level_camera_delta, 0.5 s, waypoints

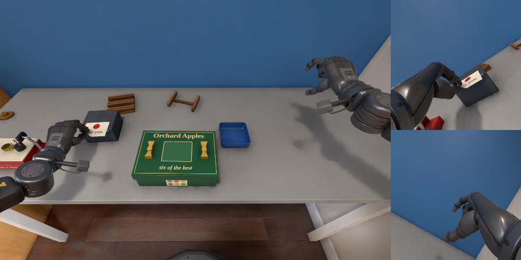R 359 310 505, -8 62 78, -6 -79 62, 46, tips 15 -7 124, 21 68 125, 5 41 64, -10 38 59, -22 37 54. L -393 482 417, -5 72 69, 5 69 -72, 0, tips 15 -43 124, 24 -52 126, 6 -53 124, -10 -41 57, -22 -41 52. Base. Head 0 46. Camera 572, 0 75 66, 100 0 0

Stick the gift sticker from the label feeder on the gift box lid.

R500500500500500500501t500500500i500499500m500500500r500500500l500500500 L501495505463499505500t503480491i497512494m499508495r499499498l500499499 B500500500 E500500
